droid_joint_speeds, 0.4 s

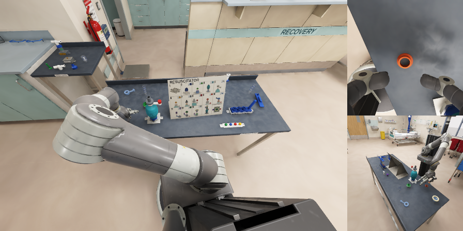R joints -77 46 -48 99 25 64 22, 474 380 72, -1 0 -100, 89 -46 -1, 47, tips 0 -37 158, 30 125 157, 0 34 160, -30 125 157. Torso joints 683. Base. Camera 11 142 781, 55 -12 -83, -21 -98 0

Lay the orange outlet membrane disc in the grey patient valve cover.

[0.02, 0.05, 0.03, 0.00, 0.05, -0.06, 0.00, 0.69, 0.000, 0.000, 0.000, 0.000, 0.000, 0.000, 0.000, 0.000, 0.000, 0.000, 0.000, 0.000, 0.000, 0.000, 0.000, 0.000]
